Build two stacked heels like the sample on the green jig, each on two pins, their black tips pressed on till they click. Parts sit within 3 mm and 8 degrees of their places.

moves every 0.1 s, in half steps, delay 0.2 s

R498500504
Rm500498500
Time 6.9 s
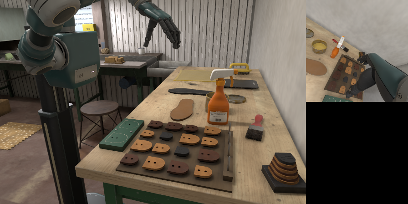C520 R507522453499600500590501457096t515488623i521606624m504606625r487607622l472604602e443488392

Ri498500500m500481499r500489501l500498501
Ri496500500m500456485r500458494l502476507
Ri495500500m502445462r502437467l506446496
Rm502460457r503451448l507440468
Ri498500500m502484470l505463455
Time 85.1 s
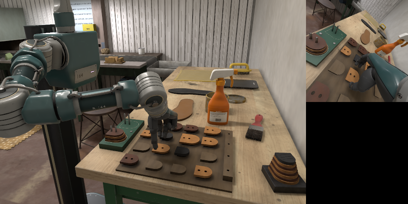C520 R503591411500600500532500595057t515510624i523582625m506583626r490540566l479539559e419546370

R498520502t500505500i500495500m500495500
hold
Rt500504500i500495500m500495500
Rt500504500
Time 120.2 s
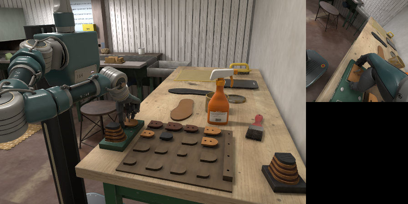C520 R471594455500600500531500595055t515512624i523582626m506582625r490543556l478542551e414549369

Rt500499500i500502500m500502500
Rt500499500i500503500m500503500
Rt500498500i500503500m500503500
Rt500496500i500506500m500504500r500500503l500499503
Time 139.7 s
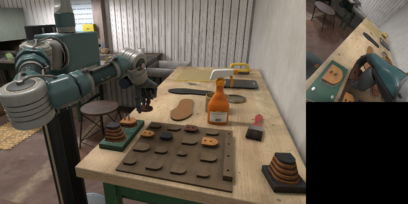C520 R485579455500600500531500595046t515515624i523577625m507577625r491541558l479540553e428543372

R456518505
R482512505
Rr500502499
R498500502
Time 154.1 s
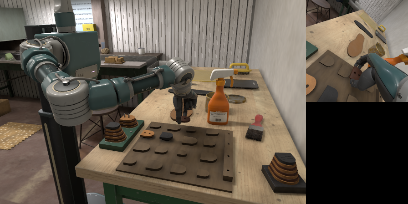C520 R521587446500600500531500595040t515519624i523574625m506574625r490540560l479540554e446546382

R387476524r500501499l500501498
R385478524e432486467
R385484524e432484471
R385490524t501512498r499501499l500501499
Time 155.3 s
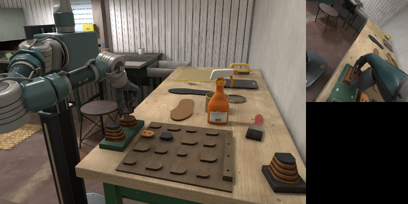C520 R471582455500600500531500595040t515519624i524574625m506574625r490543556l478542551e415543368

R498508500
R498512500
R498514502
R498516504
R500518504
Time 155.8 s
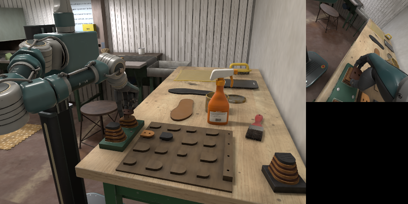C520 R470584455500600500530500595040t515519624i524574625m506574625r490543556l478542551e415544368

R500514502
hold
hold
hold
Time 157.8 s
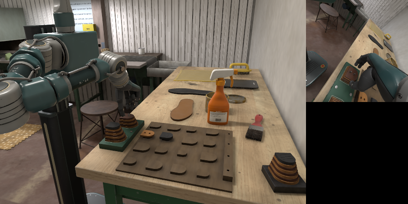C520 R473581452500600500530500595051t515514625i524580625m506580625r490541565l478539558e415543368

R566542439
R547544457
R527534478
R511516491
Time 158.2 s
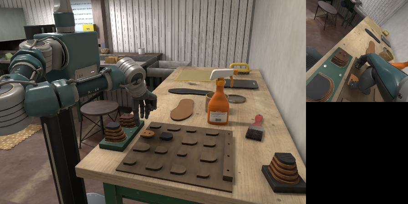C520 R488587439499600501530500595051t515514625i524580625m506580625r490540566l479539559e417544369

hold
hold
R498498504500502500500
hold
hold
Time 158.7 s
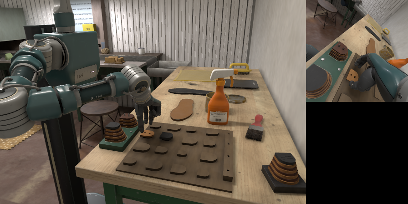C520 R491590436500600500530500595051t515514625i524580625m506580625r490540566l479539559e418546369

R498514502
R498526500t500502500i500498500m500498500
R498532500t500505500
R500528500t500502500m500498500
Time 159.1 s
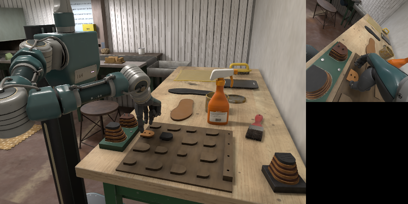C520 R491591437500600500531500595051t515514625i524580625m506580625r490540566l479539559e417546369

R500520502t500505500i500495500m500495500
Rm500495500
R498502504t499504500i500495500m500495500
Rt500501500i499500500m500499500
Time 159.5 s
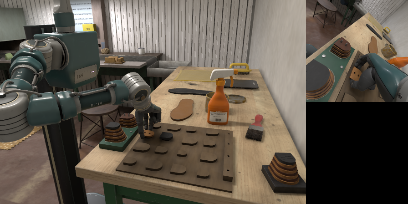C520 R491596436500600500531500595044t516518625i524577625m506576625r490540566l479539559e417549370

Rt500506499i499499500m500498499r500500499l500500499
Rt501511498i499497500m500497499r500500497l500500497
Rt501511498i500495499m500496499
R500486502t501512498i500493499m500493499r500500497l501500497
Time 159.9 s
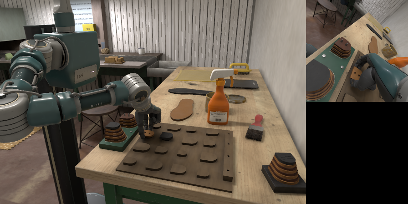C520 R491597436500600500531500595039t515520624i523574625m506574625r490540565l479539559e417549370

R500464502r500500497
R498442504l501501498
R494430506r500500497l500500498
R481432521e500470494
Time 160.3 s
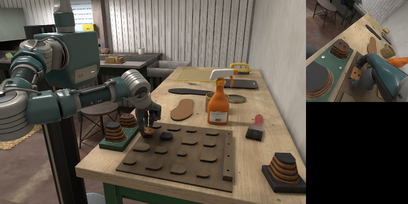C520 R491592436500600501531500595037t515521624i524573625m507573626r490540561l479539555e417548370

R455446545r500501497l500500498e494472494
R431468569e483484493
R417486582e486492495
R425502575r499501499l500501499
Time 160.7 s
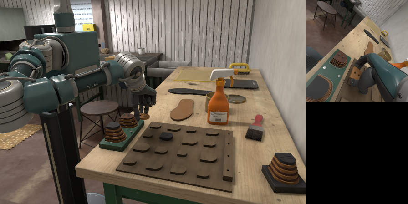C520 R485580442500600500531500595037t515521624i524573625m507573626r491540558l479540553e417542368

R444516558
R466518534
R485512517r500501499l500501499
hold
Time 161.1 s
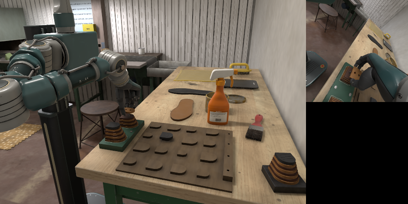C520 R471581454500600500531500595037t515521624i524573625m507573626r490541557l478541552e415542368

hold
hold
R498502502500498500500
R498506500
R498510500500498500500
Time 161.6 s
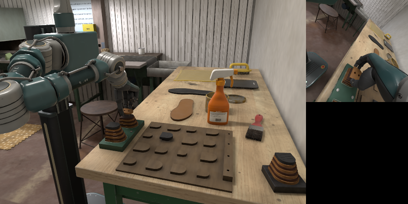C520 R471582455500600500531500595037t515521624i524573625m507573626r490542556l478542551e415543368

R500512502
R500512502
R500510504
hold
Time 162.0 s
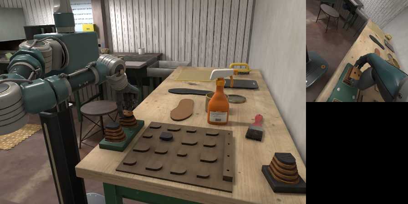C520 R470584455499600500530500595037t515521624i524573625m507573626r490542556l478542551e415544368

hold
hold
R498500502t500506499i500497500m500497499
Rt500501500i500499500m500499500
Rt500499500i500501500m500501500
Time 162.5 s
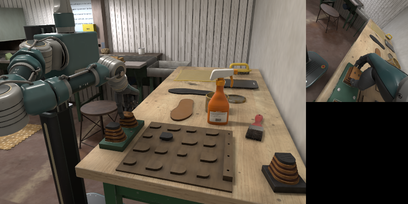C520 R471585455499600500530500595037t515521624i524573625m507573626r490542556l478542551e415544368

Rt500499500i500502500m500502500
Rt500498500i500503500m500503500
Rt500497500i500503500m500503500
Rt500496500i500504500m500504500r500500503l500499503
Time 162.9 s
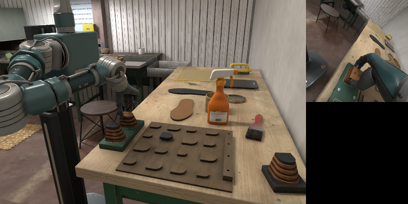C520 R470586455500600500530500596041t515519625i524575626m507575626r490542556l478542551e415544368

Rr500499504
Rr500498507l501498506
hold
R502490502t500501500i500499500m500499500r500500504l500500503
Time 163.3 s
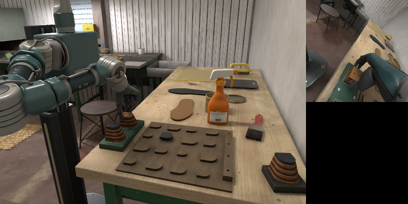C520 R470586455500600500530500596049t515515625i524579626m507579626r490542559l478541553e415544368

R504472500r500500502l500500502
R523466488r500500502
R550478468
R575494453500502500500r500500501l500500501
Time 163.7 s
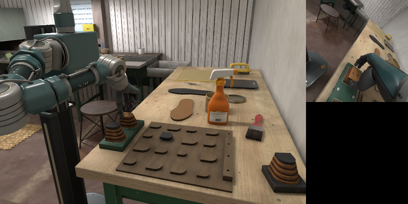C520 R471583455500600500530500595048t515515624i524579626m507579626r490540564l478540558e415543368

R584504446
R582512446e527502508
R581520448e531502510
R579526448
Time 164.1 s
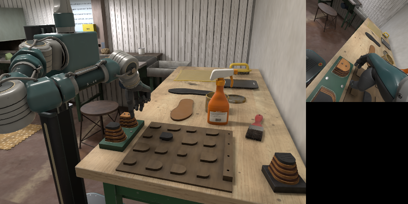C520 R484581446500600501530499595048t515516624i524578626m507578626r490540566l478539559e419543369

R577532451498502498500
R565530457
R550524468
R529514482
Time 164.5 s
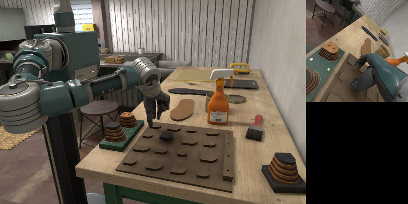C520 R500586436500600501531499595048t515516624i524578626m507578626r490540566l478540559e425545371

R512506495
R502500502
hold
hold
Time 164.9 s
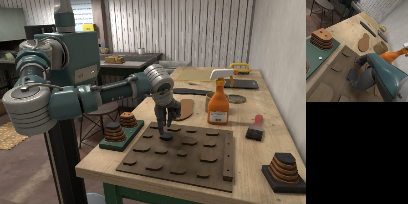C520 R508590431500600500531500595048t515516624i524578626m507578626r490540566l478540559e429547373

R500512502
R500526502i500499500m500499500
R498534502t500505500i499497500m500497499
R498530502t500502500i500497500
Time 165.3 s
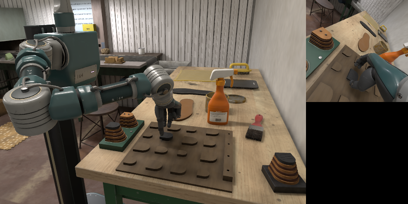C520 R508591431500600500531500595048t515516624i524578626m507578626r490540566l478540559e429547373

R498520502t500505500i500494500m500494500
Rt500504500i500494500
R498502504t500504500i500495500m500495500
Rt500501500i500498500m500499500
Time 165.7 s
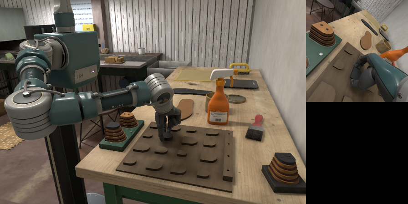C520 R508596431500600500531500595039t515520625i524573626m507573625r490540566l478540559e429550374

Rt500506499i500497499m500498499r500500499l501500499
Rt500510498i499496499m500496499r500500497l501500498
Rt501512497i499495498m499495498l501500497
R498488502t501511498r500500497
R498468502t501512498i500493499m500494498r500500497l500500498
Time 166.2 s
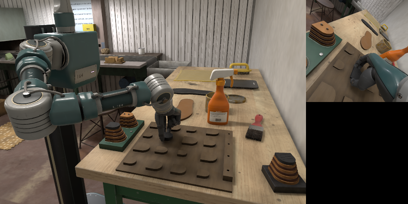C520 R508596431500600500531500595035t515521624i524571625m507571625r490540564l479540558e429550374

R485450513r500500497l500500498e495474492
R460444531r500500497l500500498
R433446547
R420452558r500501497l500501498
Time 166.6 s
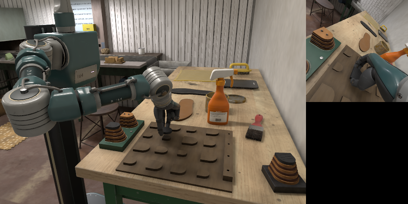C520 R506590432500600500531500595034t515521624i524571625m507571625r490540560l479540555e428547373

R414462562
R412470564e465486486
R410478562r500501499l500501498e467484488
R410488562e469492490
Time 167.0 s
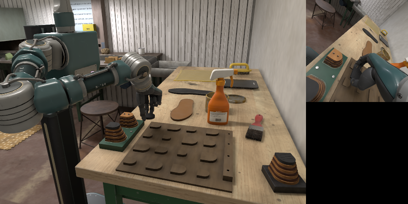C520 R490581443501600500531500595034t515521624i524571626m507571625r490541558l478541553e422543370

R422502556e477498494
R443514542r499501499
R468518524
hold
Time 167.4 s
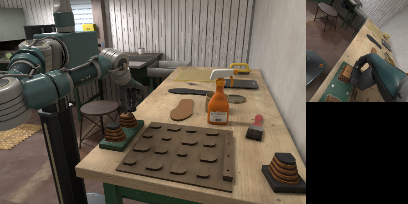C520 R473580454501600499531500595034t515521624i524571626m507571625r490542557l478541551e416541368

hold
hold
hold
R498504502
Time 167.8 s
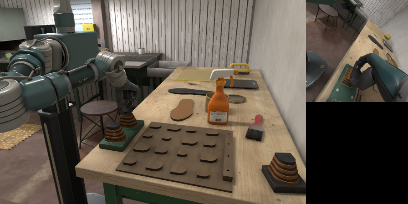C520 R470582455500600500531500595034t515521624i524571626m507571625r490542556l478542551e415542368

R496508500500502500500
R496512500
R498512502
hold
R500504504
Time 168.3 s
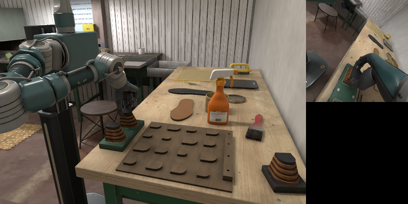C520 R470583455500600500532500595034t515521624i524571626m507571625r490542556l478542551e414543368

Rt502512498r500501500
hold
hold
Rt501506499i499497499m500497499
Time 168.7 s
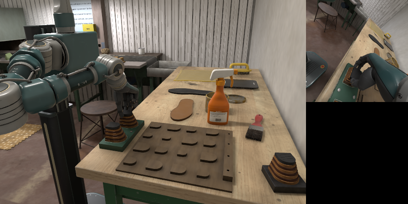C520 R470584455500600500532500595034t515521624i524571626m507571625r490543556l478542551e415543368

Rt499500500i500499500m500500501r500499500
Rt500499500i500501500m500501500
Rt500499500i500502500m500502500
Rt500498500i500503500m500503500
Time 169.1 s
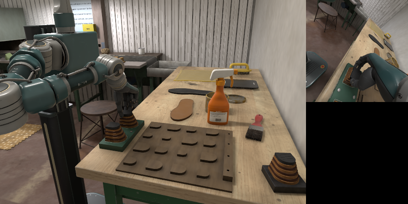C520 R470584455500600500532500595036t515520625i524571626m507572625r490542556l478542551e415543368

Rt500497500i500503500m500503500
Rt500496500i500505500m500504500r500500503l500500502
Rr500499504l500499503
Rt500499500r500497504l501498506
Rr500499505
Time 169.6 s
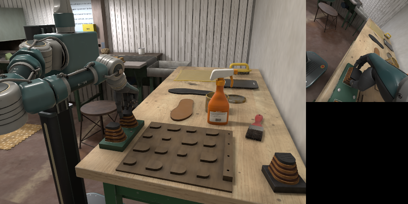C520 R470584455500600500532500595045t515516625i524576626m507576625r490542558l478541552e415543368

R500490502m499501500r500500504l500500503
R500476502r500501503l500500502
R497470490r500500502l500500502
R494480472r500500502
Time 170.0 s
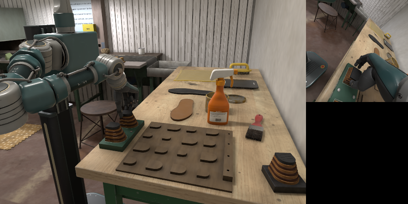C520 R470583455500600500532500595047t515516624i524578626m506578625r490540564l478540557e415543368

R493496460
R496508464
R498514478500498500500
R499516492
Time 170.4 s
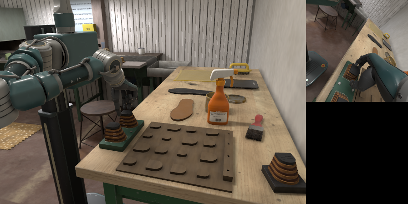C520 R469580449500600500532500595047t515516624i524578626m506578625r490540566l478540559e410541367

R498518500
R498524500
R498530500
R498536498
